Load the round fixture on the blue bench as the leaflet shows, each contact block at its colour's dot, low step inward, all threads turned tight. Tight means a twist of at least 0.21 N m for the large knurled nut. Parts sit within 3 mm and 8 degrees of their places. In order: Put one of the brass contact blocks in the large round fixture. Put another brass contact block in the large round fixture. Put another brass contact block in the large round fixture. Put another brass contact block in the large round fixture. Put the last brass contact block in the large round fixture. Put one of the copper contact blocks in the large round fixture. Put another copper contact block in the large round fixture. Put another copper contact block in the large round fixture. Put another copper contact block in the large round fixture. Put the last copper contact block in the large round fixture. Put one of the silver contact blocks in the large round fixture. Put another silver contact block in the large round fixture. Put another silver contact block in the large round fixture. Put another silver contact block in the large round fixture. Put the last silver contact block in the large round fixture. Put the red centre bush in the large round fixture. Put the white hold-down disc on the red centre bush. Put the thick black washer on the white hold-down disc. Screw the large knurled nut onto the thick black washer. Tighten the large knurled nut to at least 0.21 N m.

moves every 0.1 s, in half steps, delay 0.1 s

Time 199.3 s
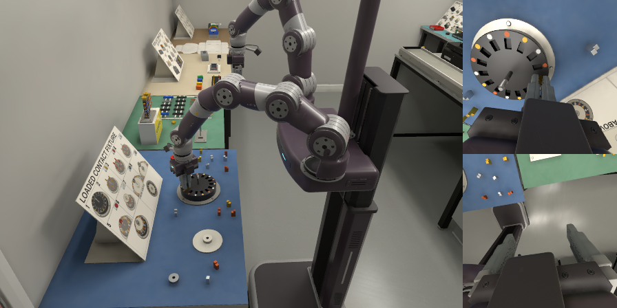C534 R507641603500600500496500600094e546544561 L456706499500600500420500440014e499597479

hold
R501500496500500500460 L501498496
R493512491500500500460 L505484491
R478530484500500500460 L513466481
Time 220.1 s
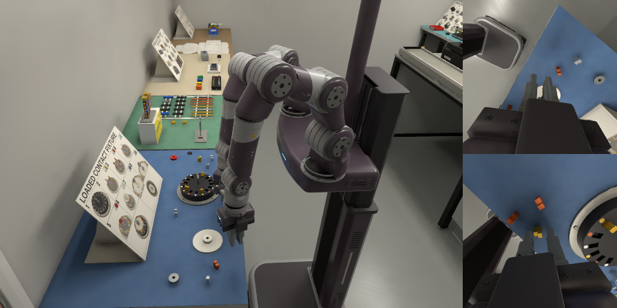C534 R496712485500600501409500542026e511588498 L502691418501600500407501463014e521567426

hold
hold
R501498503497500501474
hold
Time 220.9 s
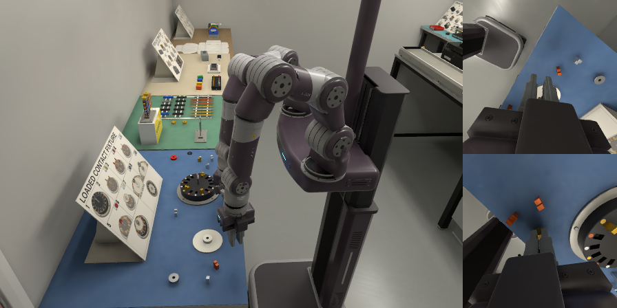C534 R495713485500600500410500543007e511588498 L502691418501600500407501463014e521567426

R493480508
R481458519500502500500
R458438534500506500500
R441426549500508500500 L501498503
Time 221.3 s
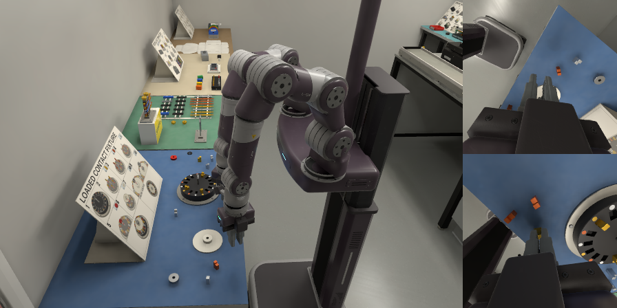C534 R493708486500600500410500543007e511585500 L502691418501600500407501463014e521567426

R427424557500508500500
R419430563502510501500e494476536 Le491496495
R413440567502510501500
R410454570500510500500
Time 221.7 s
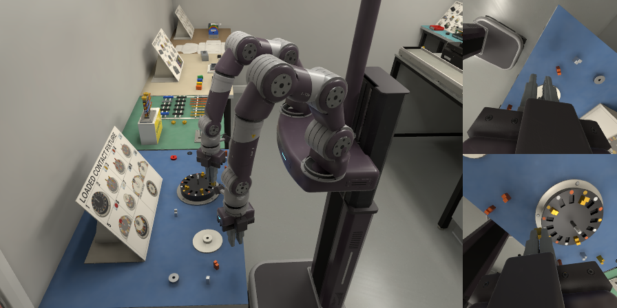C534 R478693498500600500413500549007e508574513 L502691418500600500407500463014e520566426

R412480569500510500500
R419508563502510501500
R439540549502508501500
R464560532501506503500
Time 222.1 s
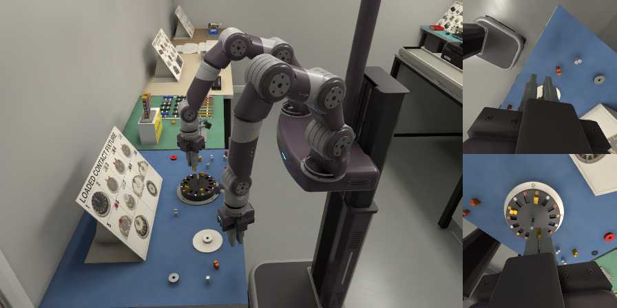C534 R460689512501600499416501555007e501577524 L502691418500600500407500463014e520566426

R482556515
R494540506
R499520502
hold
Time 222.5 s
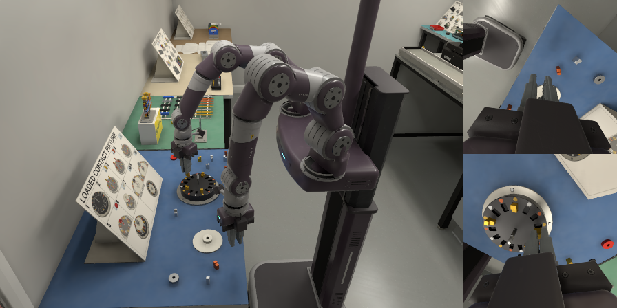C534 R454700516500600500418500557007e495586526 L502691418500600500407501463014e520566426

hold
hold
hold
R504502501
R504508501
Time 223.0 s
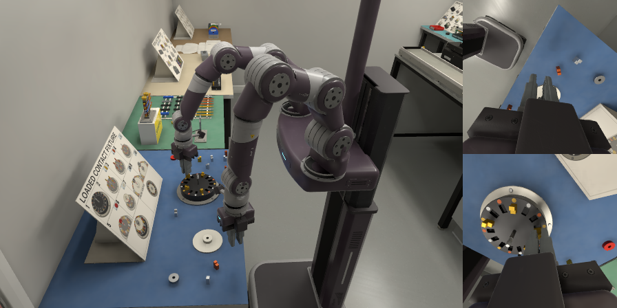C534 R454701516500600500418500557007e495587526 L502691418501600500407501463014e520566426

R502510501
R502508501
R502504501
R502504501
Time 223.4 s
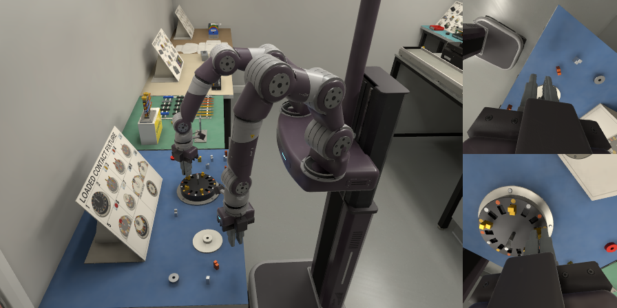C534 R454703516500600500418500557007e494589525 L502691418501600500407501463014e520566426

R502506501
R501508503
R501510503
R504510501
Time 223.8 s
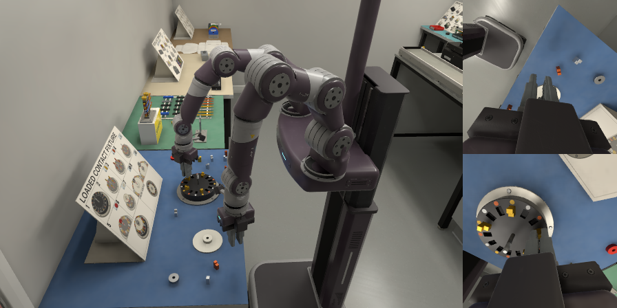C534 R454705516500600500418500557007e494590525 L502691418500600500407501463014e520566426

hold
R502500501
hold
hold
R501498503500500500510
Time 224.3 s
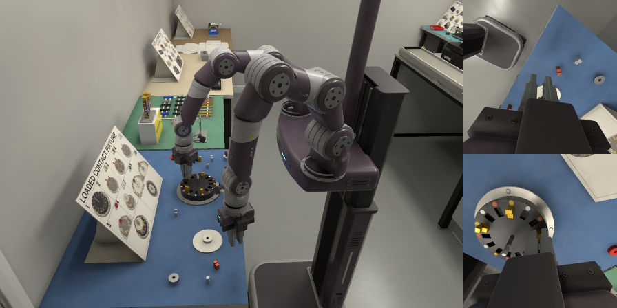C534 R454706516500600500418500557007e494591525 L502691418500600500407501463014e520566426

R501498503500500500507
hold
hold
R503490503
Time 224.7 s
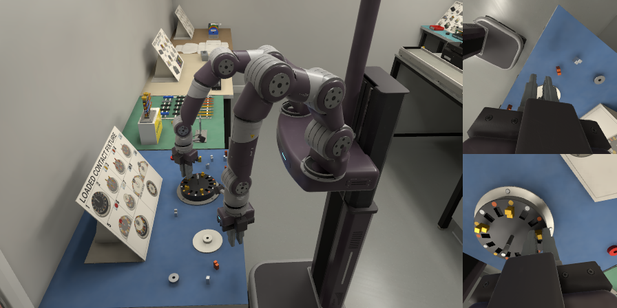C534 R454706516500600500418500557014e493591525 L502691418501600500407501463014e520566426

R504474508500498500500
R509468529500490500512
R516476558500478500500
R521488586500466500500
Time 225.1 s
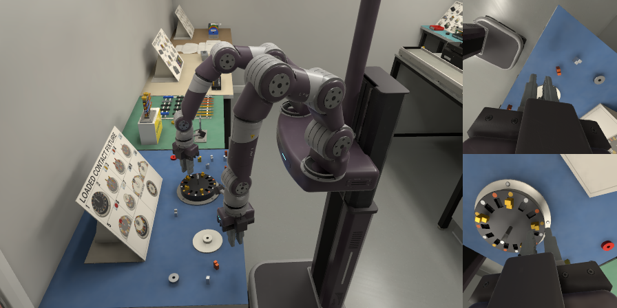C534 R456702520500600500415500553026e495587527 L502691418501600500407501463014e520566426

R523498603500454500500
R528504609500448500500
R527508611500446500500
R524510602501452498500
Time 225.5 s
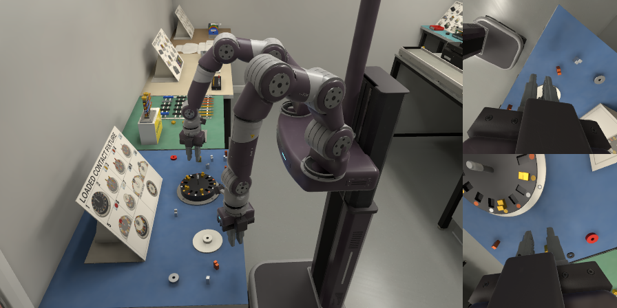C534 R460701542499600499402500521026e496583540 L502691418501600500407501463014e520566426

R520512588502464501500
R516514563502476501500
R510516537502486501500
R506512519
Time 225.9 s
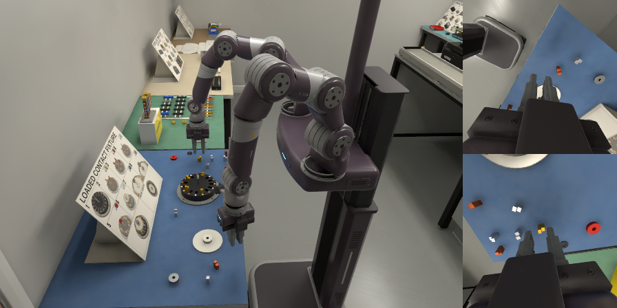C534 R464704558500600499400500497026e496585553 L502691418500600500407501463014e520566426

hold
hold
hold
hold
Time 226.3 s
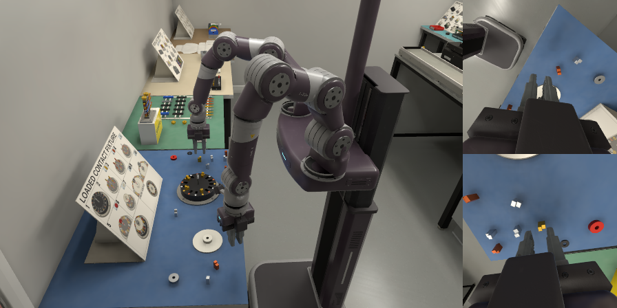C534 R465706560500600500400500496026e496586554 L502691418501600500407501463014e520566426

R500512500
R500524500
R502526501
R502522501
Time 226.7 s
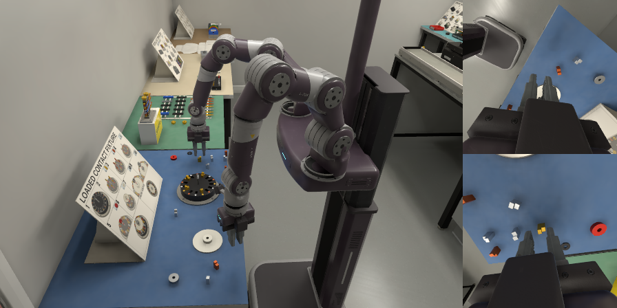C534 R464709560500600500400500496026e495588554 L502691418500600500407501463014e520566426

R502516501
R503510499
hold
R502500501
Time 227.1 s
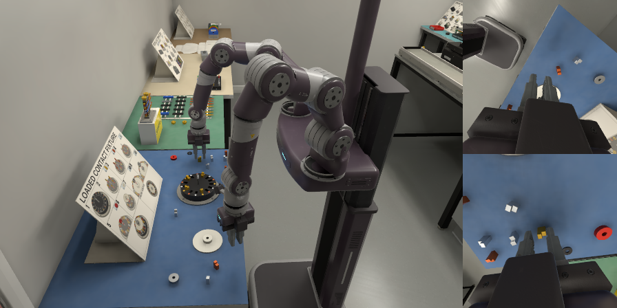C534 R464713560500600500400500496026e494592554 L502691418500600500407501463014e520566426

R502498501500500500474
R502498501
hold
hold
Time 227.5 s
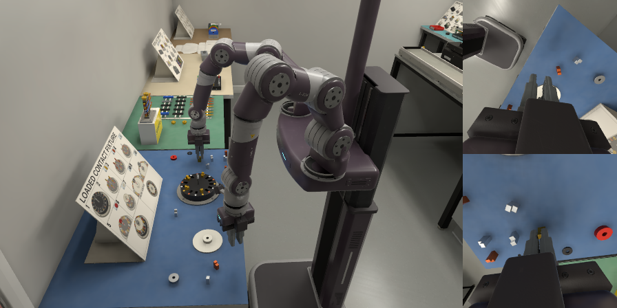C534 R464713560500600500400500496007e494592554 L502691418501600500407501463014e520566426

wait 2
R505480493
R508460482
R517450451
R528450421
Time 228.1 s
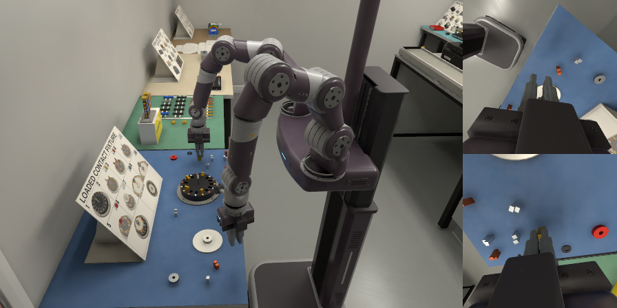C534 R465709558499600500400499496007e495588553 L502691418501600500407501463014e520566426

R532452401501502498500
R535458394
R536464392
R536468392
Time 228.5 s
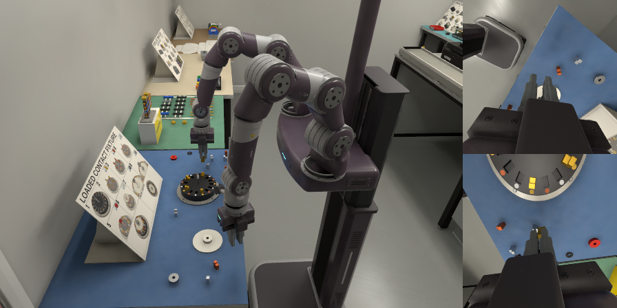C534 R471699538499600501400499497007e500578539 L502691418501600500407501463014e520566426

R537474392
R535486400496502499500
R527508423
R518528447
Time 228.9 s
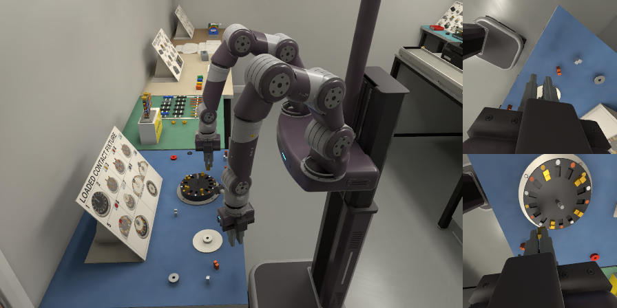C534 R478694516499600501400500497007e507573524 L502691418501600500407501463014e520566426

R509536474
R503530492
R502518501
hold
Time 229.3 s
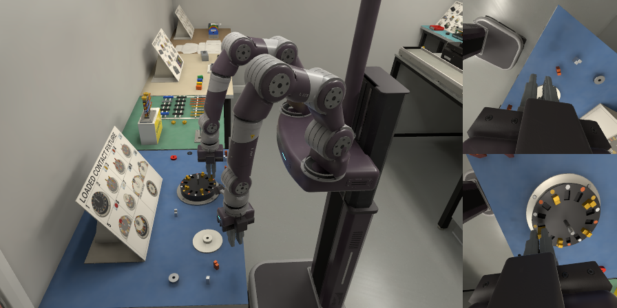C534 R480700508500600500400500498007e505578519 L502691418501600500407501463014e520566426

hold
hold
R502498501
R502502501
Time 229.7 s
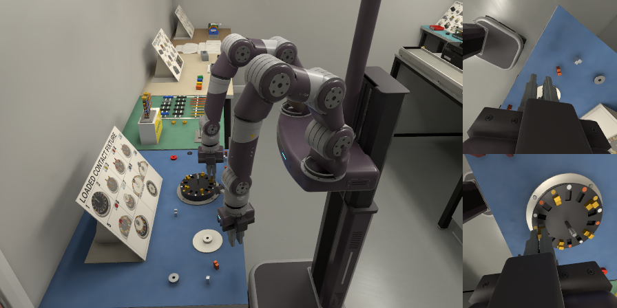C534 R480701508500600500400500498007e505579518 L502691418500600500407501463014e520566426

R502506501
R502508501502500501500
R502508501
R504506501
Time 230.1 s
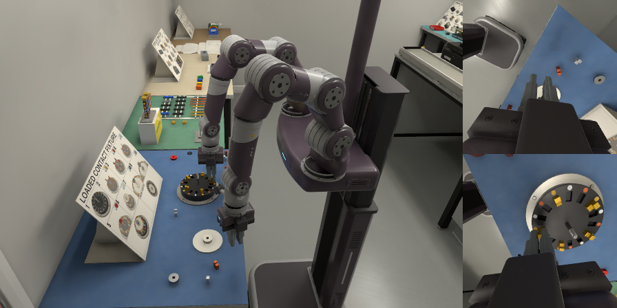C534 R480702508500600500400500498007e504580518 L502691418501600500407501463014e520566426

R504506501
R501508503
R501508503
R502510501
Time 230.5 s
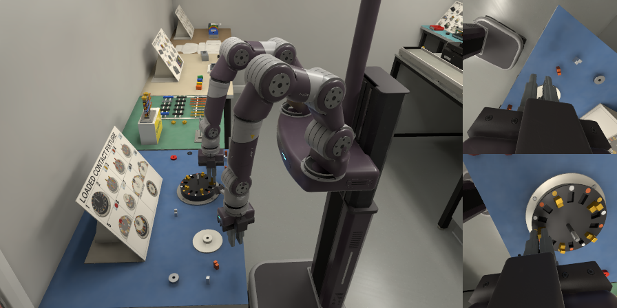C534 R480704508500600501400500498007e504581517 L502691418500600500407501463014e520566426

R502510501
hold
hold
hold
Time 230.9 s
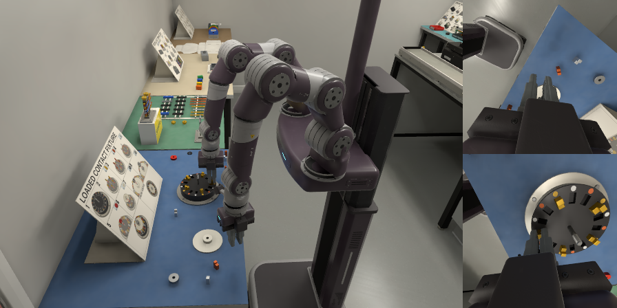C534 R480706508500600501400500498007e503583517 L502691418501600500407501463014e520566426

R502498501498500499510
R502498501498500499507
hold
hold
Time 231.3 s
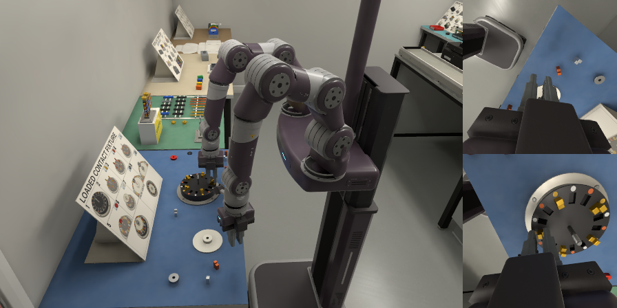C534 R480706508500600500400500498014e503583517 L502691418501600500407501463014e520566426

R502490505500500500512
R505474510
R514468528500496500500
R526476560500488500500
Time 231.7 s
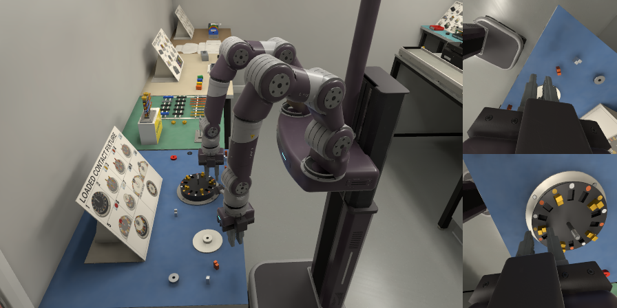C534 R480703509500600500400500498026e504581518 L502691418501600500407501463014e520566426

R536490586500484500500
R540502603500480500500
R543510602500478500500
R539514590502482501500
